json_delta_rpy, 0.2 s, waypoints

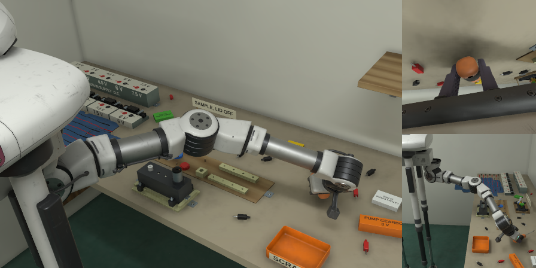R 779 -448 34, 52 35 -78, -54 84 2, 33. Camera -229 -677 892, 72 44 -55, 49 -87 -6

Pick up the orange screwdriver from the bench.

{"arm": {"position": {"x": -0.3, "y": 8.9, "z": 39.5}, "rotation": {"roll": -0.2, "pitch": -0.1, "yaw": 0.5}, "grip": 0.27}}
